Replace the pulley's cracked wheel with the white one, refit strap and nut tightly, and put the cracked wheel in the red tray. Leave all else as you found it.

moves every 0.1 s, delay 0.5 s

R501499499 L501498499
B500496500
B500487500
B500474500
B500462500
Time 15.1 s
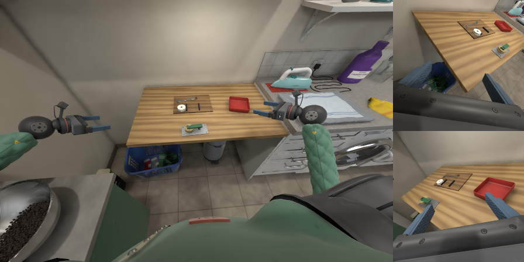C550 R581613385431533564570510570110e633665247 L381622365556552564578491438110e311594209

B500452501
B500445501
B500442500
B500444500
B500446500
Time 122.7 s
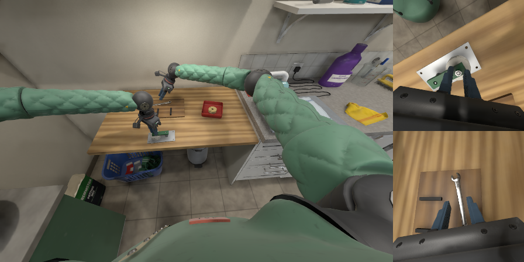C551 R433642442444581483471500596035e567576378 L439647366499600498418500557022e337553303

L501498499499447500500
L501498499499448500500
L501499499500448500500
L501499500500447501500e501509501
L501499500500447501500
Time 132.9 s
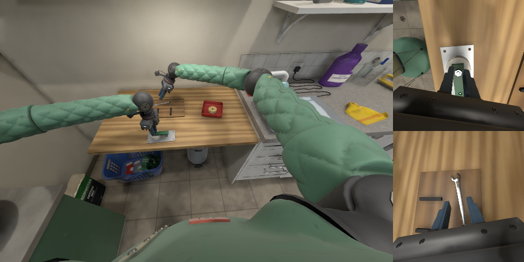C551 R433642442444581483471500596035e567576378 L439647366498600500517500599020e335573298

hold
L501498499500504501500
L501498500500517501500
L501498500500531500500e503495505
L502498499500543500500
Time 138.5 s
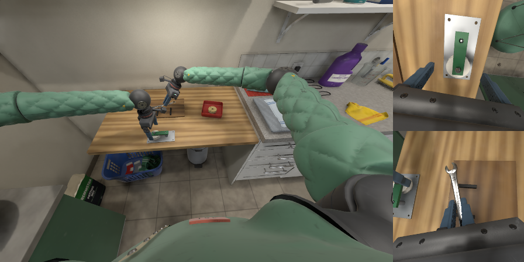C551 R448638416446581478462500592012e589573375 L439644366503600501502500400100e334557300

R511509465499496500500e507506496 L499514499500500501460
R500513477 L500505500500500501460
R494513486 L500500500501500500460
R494508492 L500498499501500500460
L500498499500500500490
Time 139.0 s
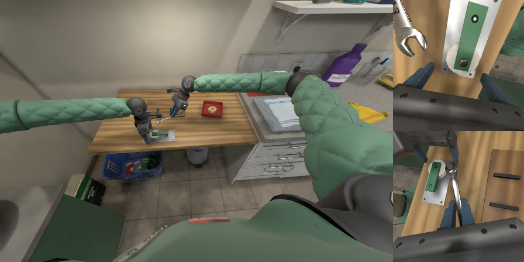C551 R462639391448581473453499588012e608573370 L430655366500600500510500401100e332561297

L500498499500500500490
L501498499500500500490
hold
hold
hold
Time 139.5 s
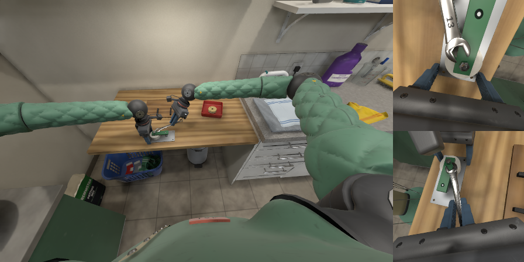C551 R461645382449581470450501587012e610575368 L430658366500600500510500401080e332562297

hold
hold
R500500499
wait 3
R500499499
R499501498501500501500
R498501497
R497500496
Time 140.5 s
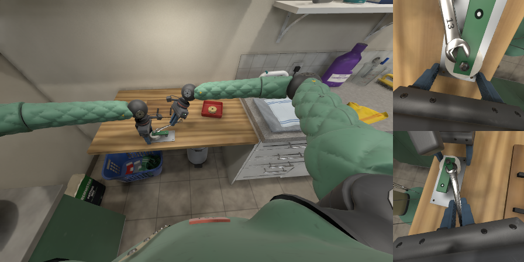C551 R461645382449581470450500587012e610575368 L430658366500600500510500401080e332563297

R497499495
R497498495
R496498495
R496498495
R496499494 L500498499
hold
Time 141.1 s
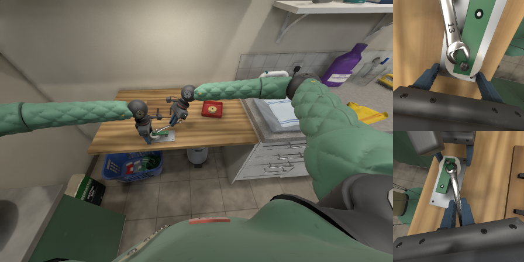C551 R460646381448580471451499587012e609576368 L430658366500600500510500401080e332563297

R499498498
hold
R501498499
hold
hold
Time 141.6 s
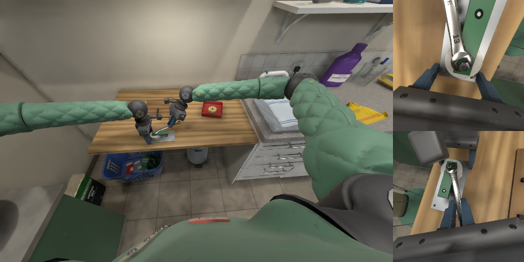C551 R458646379448580471450499587012e608576369 L430658366500600500510500401080e332563297

R503499494500506500500
R505499490500512500500
R506498488500515500500
R506498486500517500500
R505499485500518500500e507493498
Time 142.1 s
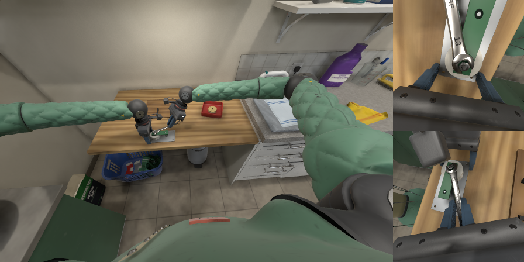C551 R457646379448580471451499587012e608576369 L430658366500600500510500401080e332563297

R504499484500518500500e505497498
R503499484500517500500e503502498
R502499484499517500500
R501499483499518500500
R500499482499518500500
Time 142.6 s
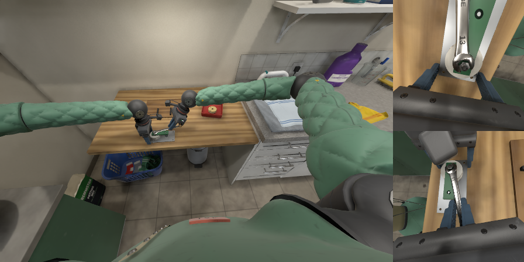C551 R459646375444581481468499595012e613574367 L430658366500600500510500400080e332563297

R498499482500518500500
R497499483500518500500
R496499483499518500500e488523500
R495499483499518501500e485521501
R493499483499518501500e481522502
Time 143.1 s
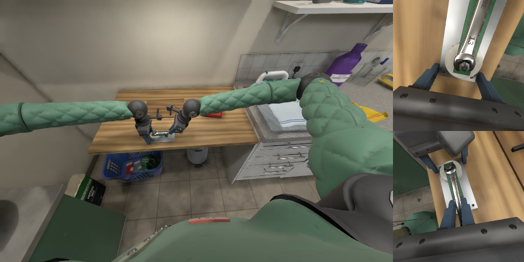C551 R461646367441581503504499600012e617575365 L430658366500600500508500400080e332563297

R492499484499518500500e477524503
R491499484499519500500e474525503
R490499485500518501500e472524503
R491499487500516501500e475520503
R492499489500513501500
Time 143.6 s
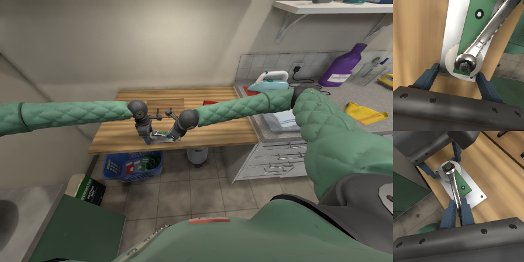C551 R460646360446581523537499593013e613586365 L430658366500600499507499400080e332562297

R494499492500508501500
hold
R498498497499501501500
hold
R498499497
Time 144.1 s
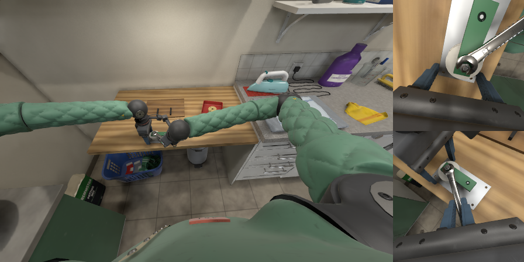C551 R457646354455581538563498578013e601597366 L430658366499600499506499400081e332562298

hold
R500499500500496501500
R503499502499492501500
R505499505499490501500
R505498505500490500500 L502498500501498500523
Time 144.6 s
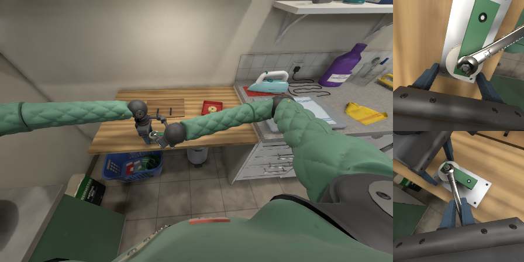C551 R455646353459581542570498572013e598599366 L429658366499600499506499400081e332562298

R504498503501494500500
R502498501
hold
hold
L501499499
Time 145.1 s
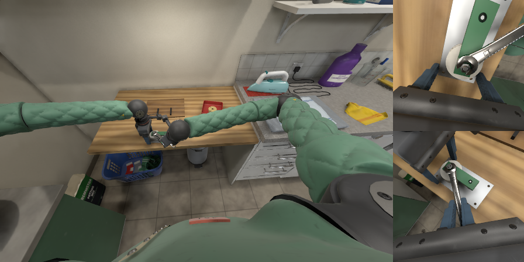C551 R457646354453581536561500580012e603597366 L430658366500600499510499400081e332563298

R502498499 L501497499
R504493498e502494501 L501487499
R507487498e505490501 L501475499501500499500
R514482499500499500500e513486499 L500465498503500496500
R517481503500497500500e520483497 L499461497505500493500
R505486522500492500500e515481499 L498466497508500489500
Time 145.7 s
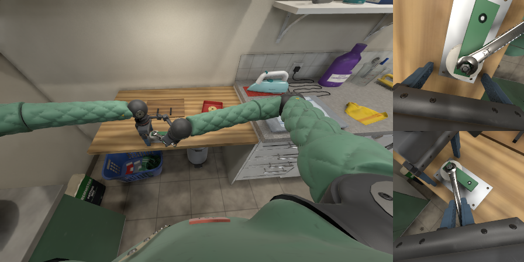C551 R457646355452580535558499582012e605595365 L430658366500600500510500401104e332563297

R490495541500488500500e504479504 L498474498510500486500
R482500552500486500500e496478508 L496479498511500484500
R481500554500485500500e491480509 L496478498511500484500
R483499552500485500500e488483509 L497478497511500484500
R484498551500485501500e483484510 L498478496511500485500
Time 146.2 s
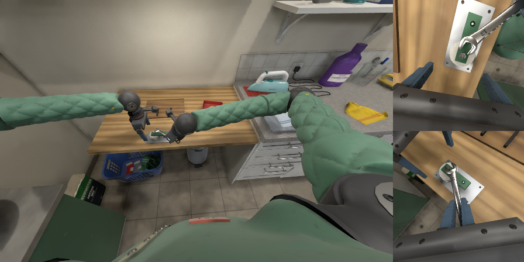C551 R462639356451580533555499584012e611589365 L429642366508600506510505401104e327557292

R484498551500485501500e479487511 L499481496509500488500
R484498550501486501500e475491511 L501486497506500492500
R484498552501486500500 L501492499503500496500
R484500551501486500500
R484500551500485500500
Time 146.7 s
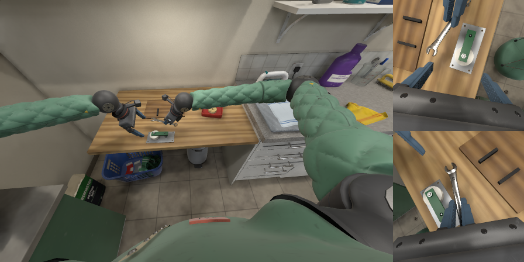C551 R453640384444581518530499595012e610578368 L428631365535590525514522403104e317559271

R485499550500485500500
R485498549501485501500
R485500549501486501500
R486506547501487500500
R488515539501489500500
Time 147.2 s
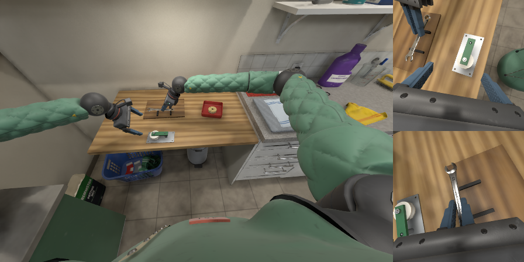C550 R444640410441581504506499600012e597574374 L427627364544584532517528405104e313560261

R493524523501493500500
R499529507
R502524499
R502514498
R501507498
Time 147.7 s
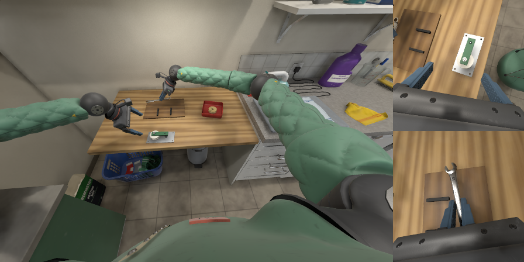C551 R435642439442580486477500597012e575581377 L427627364544584532517527405104e313560260

R501502499
hold
hold
hold
hold
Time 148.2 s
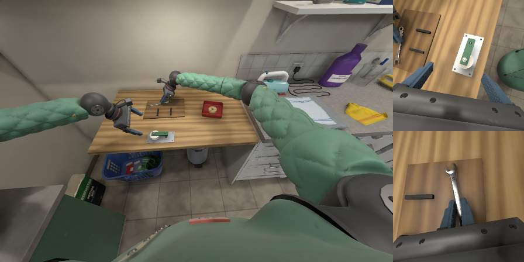C551 R433655443443581485473499596012e566588376 L428627364544584532517527405104e313560261

L502499500
hold
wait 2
R501499499500500500523
hold
hold
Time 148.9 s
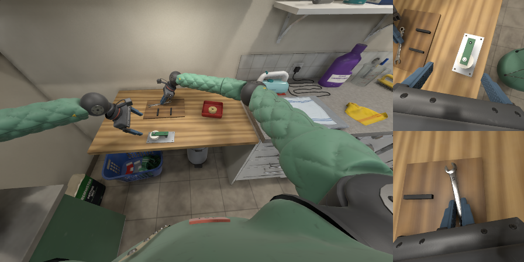C551 R433655443443581485473499596012e566588376 L428627364544584532517527405104e313560261

hold
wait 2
R501492498
R501481498
R507469501
R517464503
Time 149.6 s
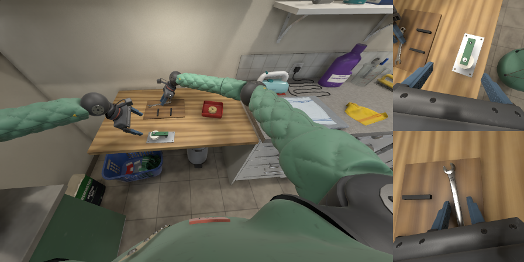C551 R433655443443581484473499596035e565588376 L428627364544584532517527405104e313560261

R523461505500500500535e510483503
R523463505e508484503
R520468505e505488502
R515477503
R510484502
hold
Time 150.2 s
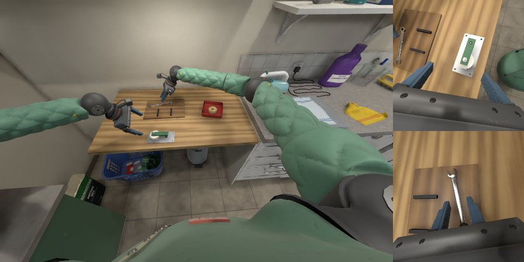C551 R436644444443581485473499596035e570583377 L428627364544584532517527405104e313560261

hold
hold
hold
hold
hold
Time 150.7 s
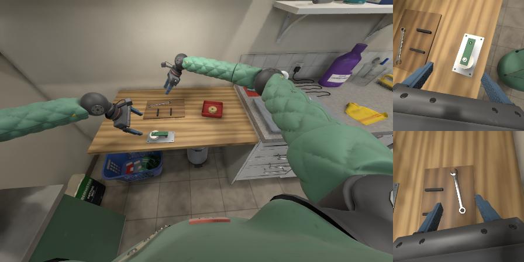C551 R445630446443581485473499596070e578575378 L428627364544584532517527405104e313560261

R502498499
hold
R502498499
hold
hold
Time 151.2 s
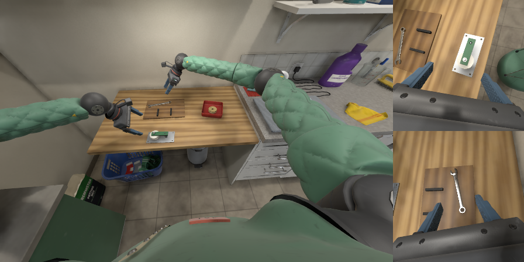C551 R445630446443581484473500596070e578575378 L428627364544584532517527405104e313560261

hold
hold
hold
hold
hold
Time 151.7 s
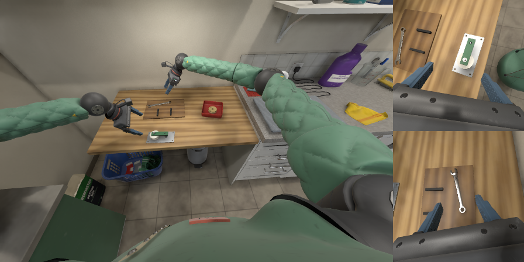C551 R445630446443581484473500596070e578575378 L428627364544584532517527405104e313560261

done
